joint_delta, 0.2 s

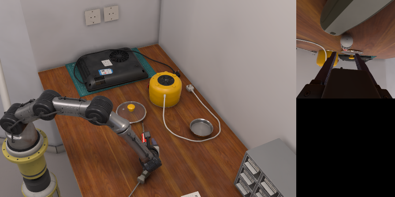R joints 39 53 21 72 57 74 33, 474 -133 807, 28 81 -52, -94 33 0, 52. Camera 56 -957 1934, 33 65 -69, 90 -42 3

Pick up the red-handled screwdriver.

R493523505486505487488500
